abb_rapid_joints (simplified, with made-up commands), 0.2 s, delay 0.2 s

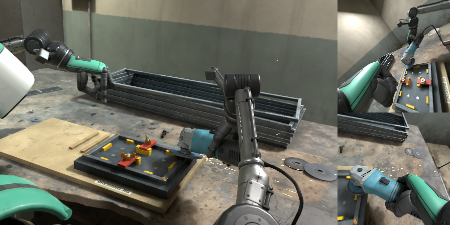R joints 105 44 -56 82 73 -94 56, 666 -211 129, -21 36 -91, 91 -26 -31, 34, tips 21 24 123, 20 77 125, 3 68 125, -12 64 120, -26 76 109. L joints 137 64 -90 114 99 -49 12, 583 112 215, 24 -24 -94, -69 64 -34, 0, tips 21 -44 80, 18 -45 124, 6 -44 74, -10 -40 66, -23 -38 60. Torso joints 75. Base. Camera 6 -509 500, 77 53 -35, 59 -80 7
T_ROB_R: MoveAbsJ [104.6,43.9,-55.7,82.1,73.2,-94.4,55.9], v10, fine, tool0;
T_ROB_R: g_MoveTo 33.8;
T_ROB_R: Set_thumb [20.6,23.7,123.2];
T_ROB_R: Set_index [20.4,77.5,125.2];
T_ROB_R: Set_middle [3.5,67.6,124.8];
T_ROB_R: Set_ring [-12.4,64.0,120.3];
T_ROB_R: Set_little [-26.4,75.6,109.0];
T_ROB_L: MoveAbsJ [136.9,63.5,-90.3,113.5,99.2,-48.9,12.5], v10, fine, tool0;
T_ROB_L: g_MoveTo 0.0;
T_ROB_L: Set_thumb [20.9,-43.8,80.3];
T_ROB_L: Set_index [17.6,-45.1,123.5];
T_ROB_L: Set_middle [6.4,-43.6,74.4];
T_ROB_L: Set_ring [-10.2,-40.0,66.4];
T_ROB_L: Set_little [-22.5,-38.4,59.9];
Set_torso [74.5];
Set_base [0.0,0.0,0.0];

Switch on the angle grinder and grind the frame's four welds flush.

T_ROB_R: MoveAbsJ [105.1,43.3,-55.5,80.7,73.1,-94.4,55.2], v40, fine, tool0;
T_ROB_R: g_MoveTo 18.9;
T_ROB_R: Set_thumb [21.7,63.7,106.2];
T_ROB_R: Set_index [20.3,47.7,116.4];
T_ROB_R: Set_middle [4.8,56.5,120.4];
T_ROB_R: Set_ring [-11.7,59.6,118.7];
T_ROB_R: Set_little [-26.5,75.1,109.0];
T_ROB_L: MoveAbsJ [136.9,63.8,-90.3,113.8,99.2,-48.9,12.6], v10, fine, tool0;
T_ROB_L: Set_thumb [21.0,-44.3,79.9];
T_ROB_L: Set_index [16.9,-46.8,123.9];
T_ROB_L: Set_middle [6.4,-43.7,74.3];
T_ROB_L: Set_ring [-10.3,-39.5,66.8];
T_ROB_L: Set_little [-22.5,-38.5,59.8];
